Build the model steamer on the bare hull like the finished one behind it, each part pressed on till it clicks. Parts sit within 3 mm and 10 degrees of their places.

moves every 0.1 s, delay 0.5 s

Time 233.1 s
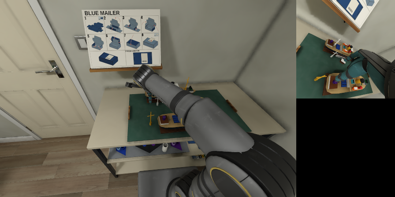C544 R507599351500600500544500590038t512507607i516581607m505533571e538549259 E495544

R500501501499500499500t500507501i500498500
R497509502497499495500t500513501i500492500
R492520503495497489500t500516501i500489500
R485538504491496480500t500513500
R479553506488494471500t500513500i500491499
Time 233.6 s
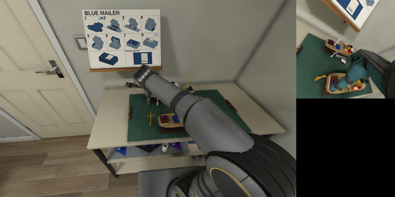C544 R507599351500600500544500590058t513490603i513585605m505536562e538549259 E495544

R473567507485493464500t500507500i500489500
R470575507484492459500t500505500i500490500
R470581506484492456500i500495500
R474584505485491455500t500503500i500497500
R488578501487492461500t500503500
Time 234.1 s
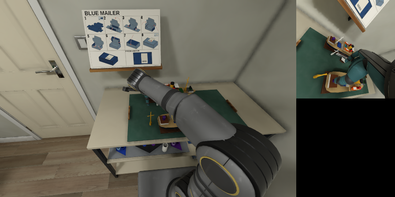C544 R505605352513599494541500591035t513507604i513573605m505536562e535549263 E495544

R503569498490494470500t500506499i500493499
R515551495494496481500t500501500i500499500
R519534494t500501500i500501500
R515518495t500499500
hold
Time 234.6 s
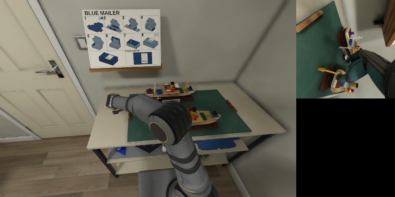C544 R496634354563574479531500595022t513515604i513562605m505536562e515561288 E495544

hold
hold
R501500501
hold
hold
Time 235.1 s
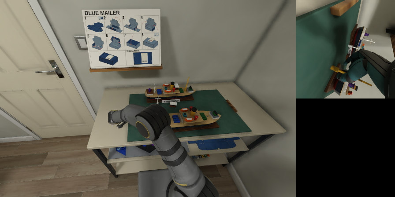C544 R501650352579557477527500596019t513517604i513561605m505536562e505573297 E495544

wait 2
R501501501
R502503502
R503504502
R506505501
R509506499
R511507498
R510507498
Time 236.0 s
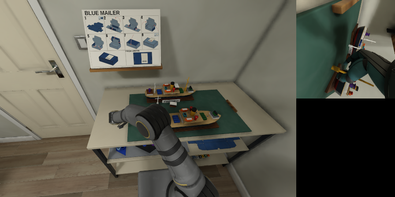C544 R501651352579557478527500596019t513517604i513561605m505536562e505572297 E495544

R509506498
hold
R504502499
hold
R502500500
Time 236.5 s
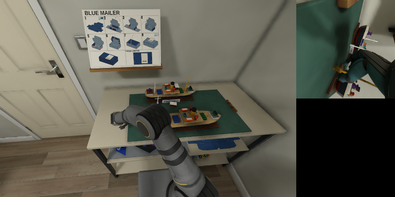C544 R503653352579557478527500596019t513517604i513561605m505536562e506573297 E495544

hold
hold
Rt500502500i500498500
Rt500504500i500495500
hold
Rt500504500i500495500
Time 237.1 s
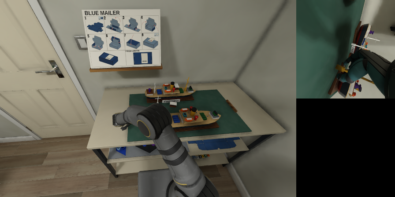C544 R505654352579557478527500596019t513517604i513561605m505536562e506572297 E495544

Ri500495500
Rt500503501i500495500
Rt500503500i500495500
Rt499504500i500495500
Rt499504500i500495500
Rt500504500i501495500
Rt500501500i500498499
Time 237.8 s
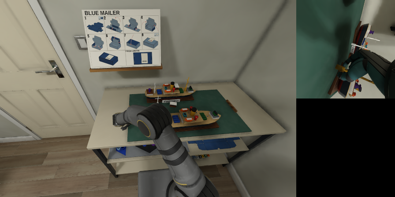C544 R505654352579557478527500596011t513522604i513555605m505536562e506572297 E495544

Rt501505499i501494498m500500499
Rt501509497i501491496m500500497
Rt502511496i502490496
Rt501512496i502489496m500500497
Rt501511497m500500497
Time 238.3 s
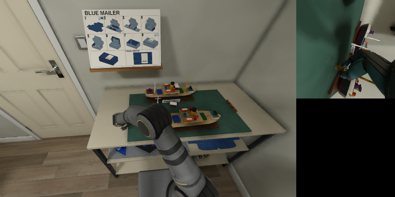C544 R505654352579557478527500596005t512525605i513549606m505536562e506572297 E495544

hold
Rm500500497
hold
hold
R501489500m500500498
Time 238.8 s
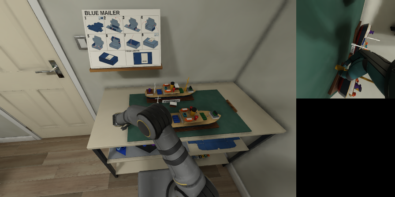C544 R505654352579557478527500596003t513526604i514547605m505537559e506572297 E495544

R502476500501500500500
R506457500503497501500
R513443499505493502500m500501498
R527435499509485502500
R542434498514477501500
R557440498518469498500
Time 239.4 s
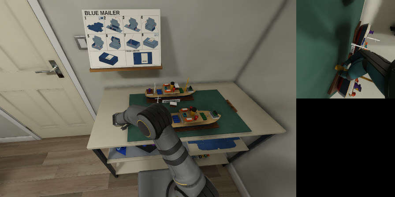C544 R505653352579557478527500596003t513526604i514547605m505537555e506572297 E495544

R567449499520464495500
R566459510519463491500
R560466523517464487500
R557474536513468484500
R559481542509472483500
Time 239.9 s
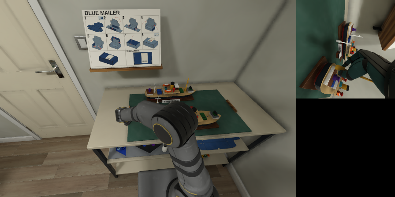C544 R513630355580560497511490599004t513526604i514547605m505538553e517557288 E495544

R568489538505477484500
R577497528501480485500
R583504511497482487500
R584510495494483489500
R578517476489483492500
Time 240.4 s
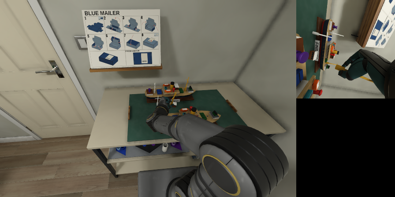C544 R537616361577544547464469588004t513526604i514547605m505538553e537549263 E495544

R571522463485481495500
R564526460481479499500
R559531463477477502500
R553538474477478505500t502511497i501490497
R546543485479481506500
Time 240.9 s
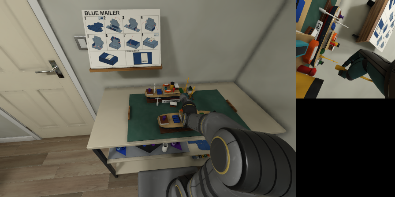C544 R566614369568531566438478575004t513526604i514547605m505538553e541549262 E495544

R532542493485486505500
R519535498491492504500
R508523499
hold
hold
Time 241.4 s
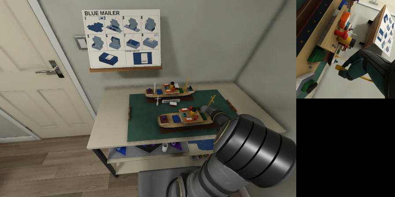C544 R590625356549547573419494558003t513527604i513548606m505538553e544550267 E495544

hold
hold
hold
hold
hold
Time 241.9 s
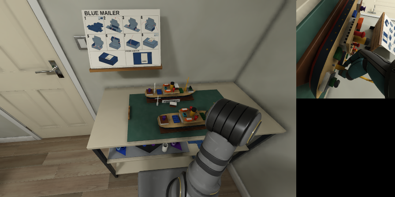C544 R596636355540557572414496551003t513527604i513548606m505538553e549555285 E495544

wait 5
R499500500
hold
hold
hold
Rt501510497i502488496
hold
hold
R501496501499494499500
R502494501498489498500
R502496501497486498500
R502501501497486498500
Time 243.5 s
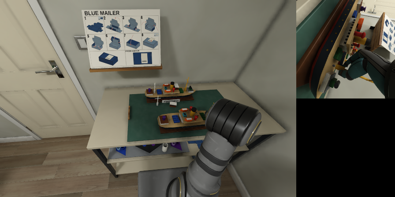C544 R596636355540557572414496551003t513527604i513548606m505538553e549555285 E495544

R501504501
hold
hold
R500500500500499500500
hold
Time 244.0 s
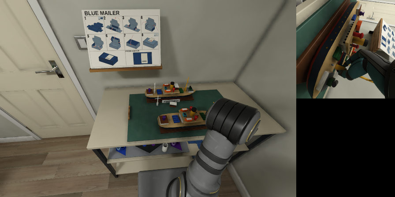C544 R596635355533557575409498542003t513527604i513548606m505538553e550556286 E495544

hold
hold
hold
hold
hold
hold
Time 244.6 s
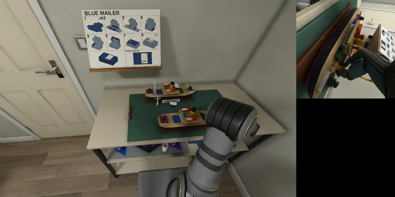C544 R596636355529558576407500536003t513527604i513548606m505538553e551558289 E495544

R500502501
R499504501500501501500
R499506501
R499507500
R500507500
R500506500
R500506501
R500505501499500500500
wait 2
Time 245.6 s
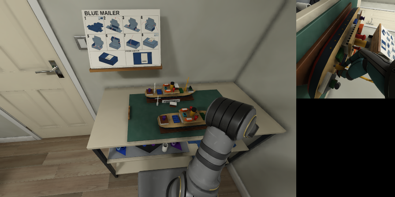C544 R596638355529558576407499536003t513527604i513548606m505538553e552558290 E495544

hold
R501500501
R501497501
R501493501
R501491501
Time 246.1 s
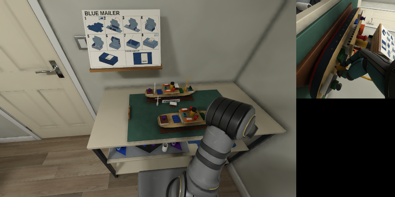C544 R596639355529558576407499536003t511527604i513548606m505538553e552559290 E495544

hold
R500495501
hold
hold
hold
